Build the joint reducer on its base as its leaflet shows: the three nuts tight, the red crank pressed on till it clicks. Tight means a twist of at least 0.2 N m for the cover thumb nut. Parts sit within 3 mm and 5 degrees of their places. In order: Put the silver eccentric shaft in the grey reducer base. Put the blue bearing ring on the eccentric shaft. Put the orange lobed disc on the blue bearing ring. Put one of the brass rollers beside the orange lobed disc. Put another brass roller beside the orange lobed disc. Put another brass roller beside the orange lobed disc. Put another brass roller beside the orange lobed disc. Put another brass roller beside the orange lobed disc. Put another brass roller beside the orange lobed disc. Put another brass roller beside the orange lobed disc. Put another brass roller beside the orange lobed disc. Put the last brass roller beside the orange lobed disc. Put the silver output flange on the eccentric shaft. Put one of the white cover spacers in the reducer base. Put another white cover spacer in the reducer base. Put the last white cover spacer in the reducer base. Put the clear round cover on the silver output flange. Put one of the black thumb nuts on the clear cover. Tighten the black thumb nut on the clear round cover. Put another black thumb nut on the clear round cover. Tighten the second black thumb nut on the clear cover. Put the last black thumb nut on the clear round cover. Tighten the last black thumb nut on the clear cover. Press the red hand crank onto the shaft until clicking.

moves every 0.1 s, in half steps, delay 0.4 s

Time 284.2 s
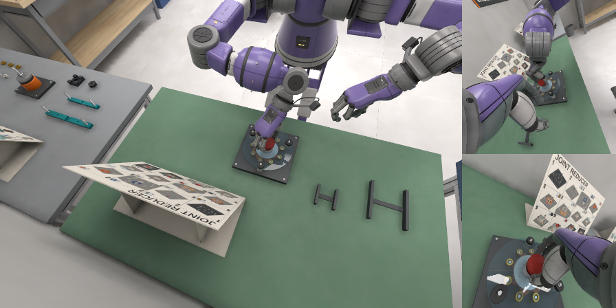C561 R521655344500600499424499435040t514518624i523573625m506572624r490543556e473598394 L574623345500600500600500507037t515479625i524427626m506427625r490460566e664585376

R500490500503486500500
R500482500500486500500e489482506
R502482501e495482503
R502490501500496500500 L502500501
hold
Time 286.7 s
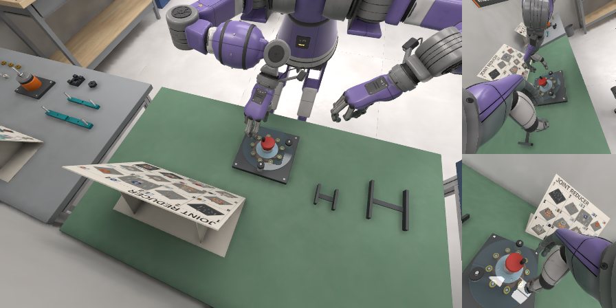C561 R511640352500600499447499415060t515509624i524584625m506584625r490540565e457587407 L574623345500600500600500507037t515479625i524427626m506427625r490460566e664585376

R446470551502466501500
R446472551501466498500
R445472548501468498500
R453476542500472500500
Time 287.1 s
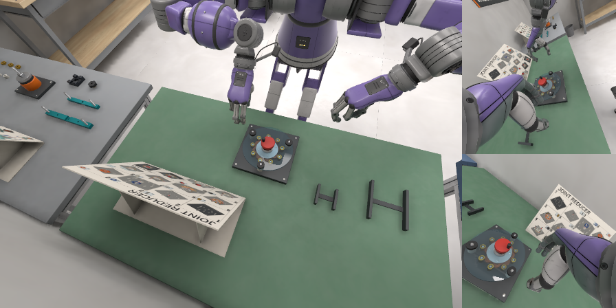C561 R500633363500600499471499404060t515509624i524584625m506584625r490540566e443585429 L574623345500600500600500507037t515479625i524427626m506427625r490460566e664585376

R461480535500476500500
R469484526502480501500
R477488520502486501500
R487494509500492500500
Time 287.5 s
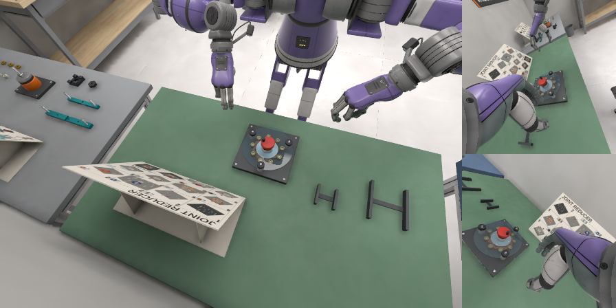C561 R488627374500600500496500400060t515509624i524584625m506584625r490540566e437586453 L574623345500600500600500507037t515479625i524427626m506427625r490460566e664585376

hold
R500500500
hold
hold
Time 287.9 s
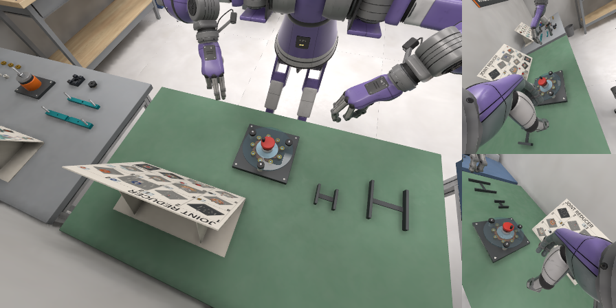C561 R481623380500600500511500401060t515509624i524584625m506584625r490540566e436586466 L574623345500600500600500507037t515479625i524427626m506427625r490460566e664585376

hold
hold
hold
hold
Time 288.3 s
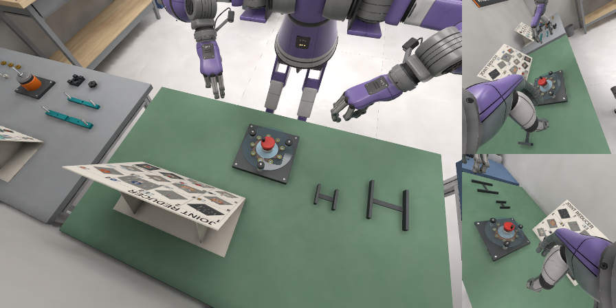C561 R481623380500600499512499401060t515509624i524584625m506584625r490540566e436587467 L574623345500600500600500507037t515479625i524427626m506427625r490460566e664585376

hold
hold
hold
hold
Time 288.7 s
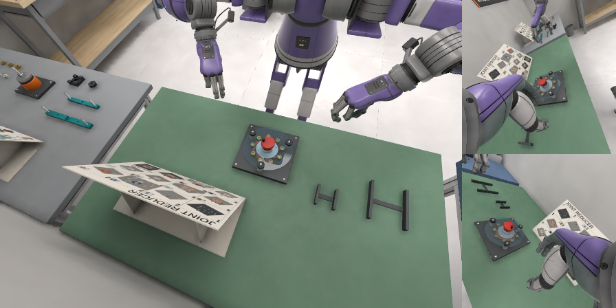C561 R481623380500600500512500401060t515509624i524584625m506584625r490540566e436587467 L574623345500600500600500507037t515479625i524427626m506427625r490460566e664585376

hold
hold
hold
hold
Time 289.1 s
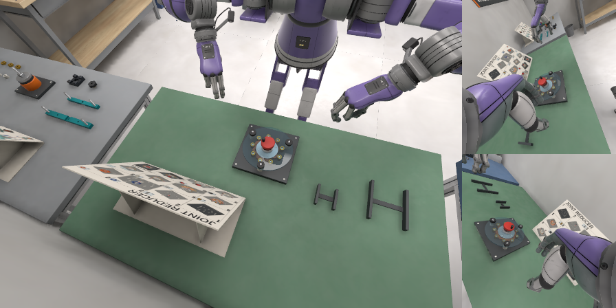C561 R481623380500600500512500401060t515509624i524584625m506584625r490540566e436587467 L574623345500600500600500507037t515479625i524427626m506427625r490460566e664585376

done
